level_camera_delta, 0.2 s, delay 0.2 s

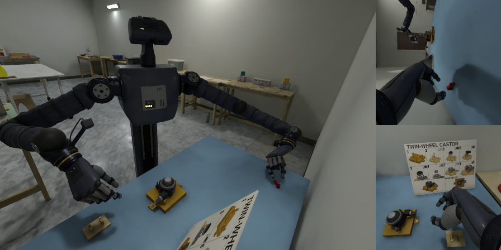R -192 398 358, 53 79 30, 50 0 -87, 16, tips 15 25 124, 15 69 126, 7 43 74, -10 40 66, -22 39 60. L 418 501 564, 0 69 -72, 99 11 11, 17, tips 15 -24 125, 15 -70 126, 7 -43 75, -10 -40 66, -21 -39 60. Base. Camera 549, 2 44 90, 100 -5 0

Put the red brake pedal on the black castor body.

R500500500500500500501t500500500i500500500m500500500r500500500l501500499 L501509499500505500499t500499500i500502500m500500500r500501499l501500499 B500500500
